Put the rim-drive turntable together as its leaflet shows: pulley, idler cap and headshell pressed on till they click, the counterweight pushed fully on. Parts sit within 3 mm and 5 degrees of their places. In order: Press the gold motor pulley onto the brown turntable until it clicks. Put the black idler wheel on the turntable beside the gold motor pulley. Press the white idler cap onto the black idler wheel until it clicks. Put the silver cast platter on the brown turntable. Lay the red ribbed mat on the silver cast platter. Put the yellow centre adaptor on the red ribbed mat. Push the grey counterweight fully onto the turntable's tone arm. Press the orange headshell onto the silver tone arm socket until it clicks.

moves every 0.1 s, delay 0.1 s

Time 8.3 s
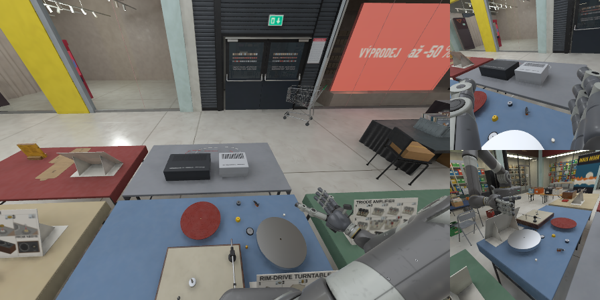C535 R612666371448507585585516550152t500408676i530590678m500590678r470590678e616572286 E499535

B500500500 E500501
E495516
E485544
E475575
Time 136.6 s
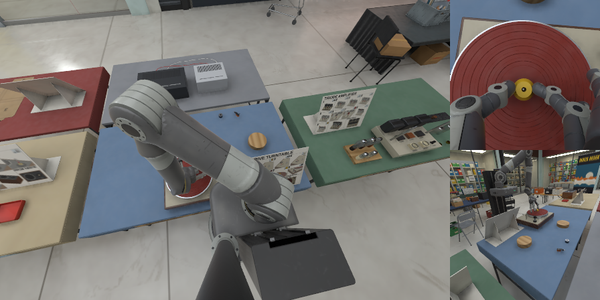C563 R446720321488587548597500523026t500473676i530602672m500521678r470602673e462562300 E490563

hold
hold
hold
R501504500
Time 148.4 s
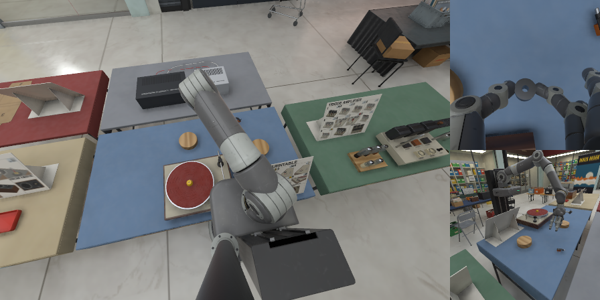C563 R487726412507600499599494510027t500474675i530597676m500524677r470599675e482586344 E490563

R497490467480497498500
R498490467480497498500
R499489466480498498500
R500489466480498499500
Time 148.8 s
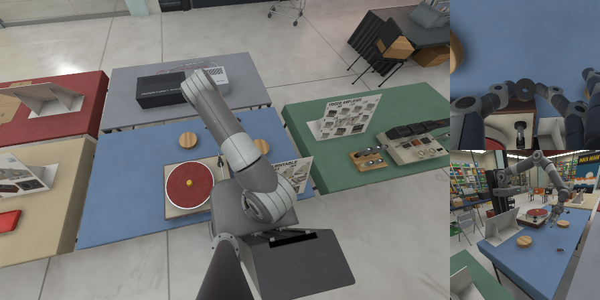C563 R486721397510595472599494516027t500474675i530597676m500524677r470599675e484587345 E490563

R501490465480498499500
R503490466481497498500
R503492468482497499500
R503494472484498499500
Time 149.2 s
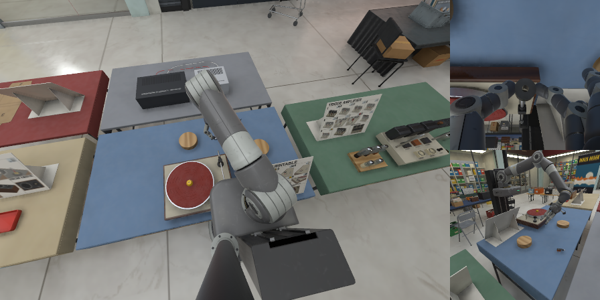C563 R487717381514584448598497521027t500474675i530597676m500524677r470599675e486590348 E490563

R504496477487499499500
R504497481489499499500
R502498486492499499500
R502499491495500500500
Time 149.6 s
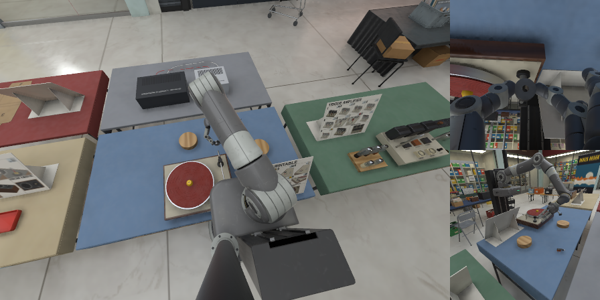C563 R488715371516573434597499523027t500474675i530597676m500524677r470599675e487593350 E490563

R501499495497500500500
R501499497498500500500
hold
R500500500499500500500
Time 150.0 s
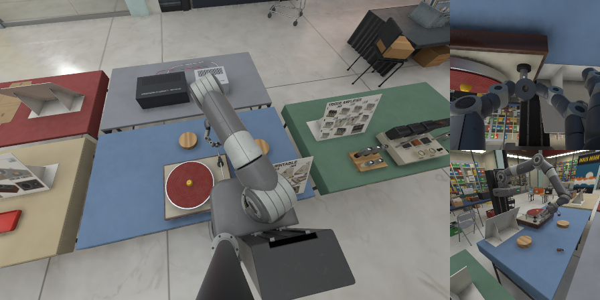C563 R488715369516571431597500523027t500474675i530597676m500524677r470599675e487594350 E490563

hold
hold
R501507498
R501515497
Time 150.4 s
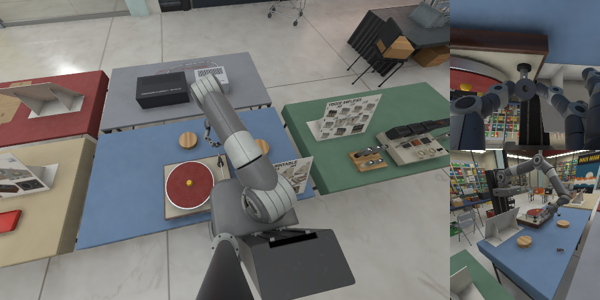C563 R488715369516570431597500523027t500474675i530597676m500524677r470599675e487595350 E490563

R501518498500499500500
R500517499
R500513498
R500507498
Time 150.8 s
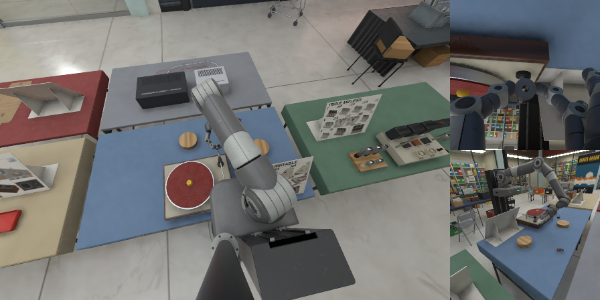C563 R488723368517570431597500524027t500474675i530597676m500524677r470599675e487601351 E490563

R501503498
R501500497
R501499496
R501499496
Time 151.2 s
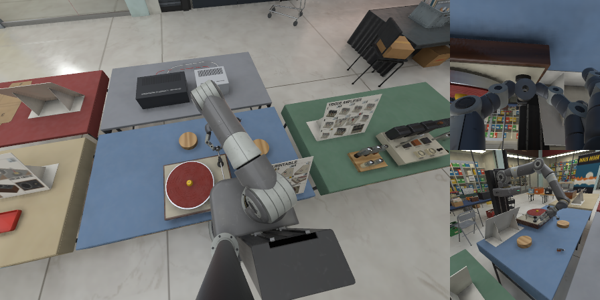C563 R489724367517570431597500523027t500474675i530597676m500524677r470599675e486600351 E490563

R501500496
R501500496
hold
hold
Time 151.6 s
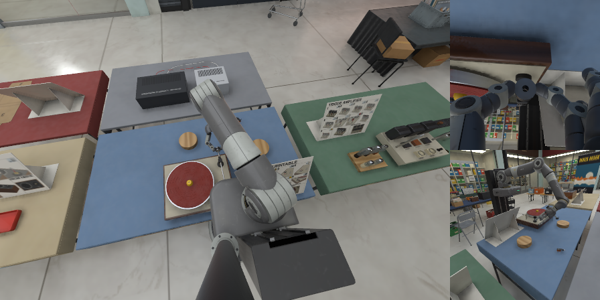C563 R489724365517570431597500524027t500474675i530597676m500524677r470599675e486600351 E490563

hold
R502499494
R503499488
R503499485
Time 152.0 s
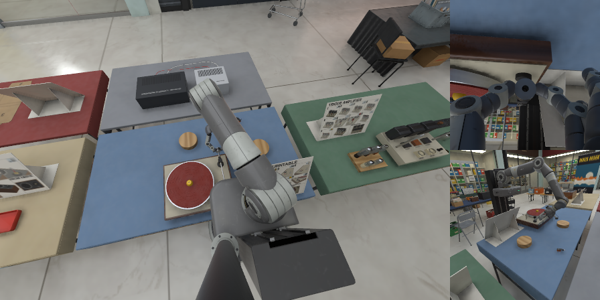C563 R490724363517570431597500524027t500474675i530597676m500524677r470599675e485598350 E490563

R503500486
R503500487
R503499488
R502499490500500499500
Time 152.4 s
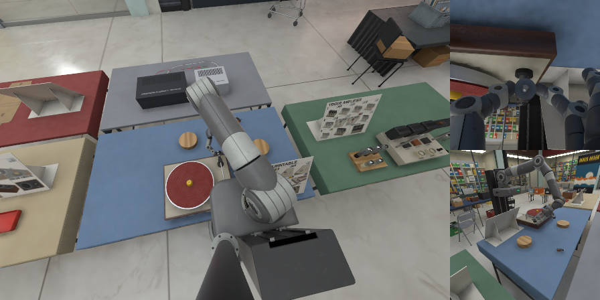C563 R491724357516570431597500523027t500474675i530597676m500524677r470599675e484595348 E490563

R501500493
R501500496
R501500497
hold
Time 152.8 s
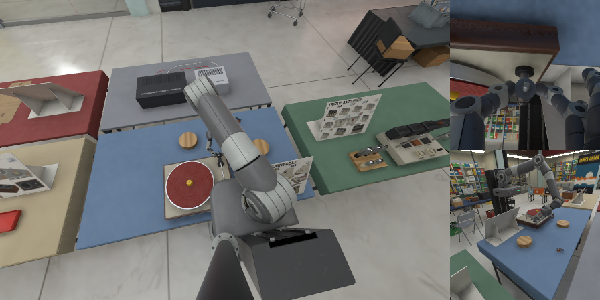C563 R491724355517570431597499523027t500474675i530597676m500524677r470599675e483594347 E490563

R501499498
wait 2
R501500498t500516494i500499500m500474490
Rt500506498m500491497
Rt500499500i500501500m500501500
Rt500498500i500501500m500502500
Rt500497500m500502500
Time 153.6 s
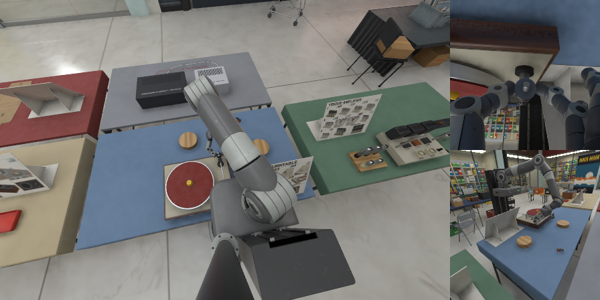C563 R491724355517570431597499523030t500473675i530597676m500526678r470599675e483594347 E490563

Rt500496500m500503500
Rt500493500i500513492m500507500r500512492
Ri500517490m500506500r500515491
Ri500516490r500516490
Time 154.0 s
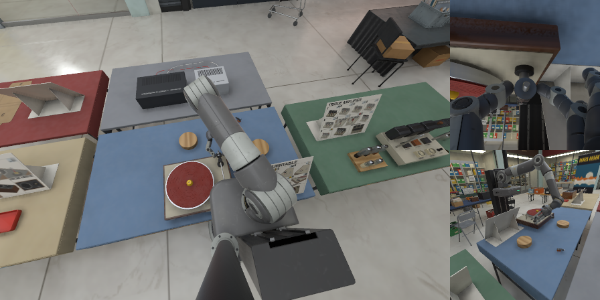C563 R491724355517570431597499524041t500467675i530603672m500531678r470605672e483594347 E490563

Ri500516489r500514490
R500499501i500512491r500507494
R499495505r500505496
R498490510i500504497r500505496
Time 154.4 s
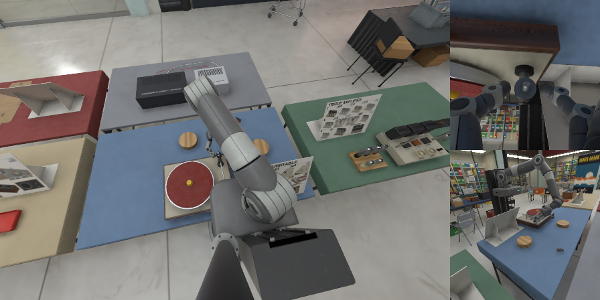C563 R491724355517570431597499524046t500465675i530622659m500534678r470619662e483593347 E490563

R497485515
R496483517r500504496
R497488511
R499496503i500501499r500502498
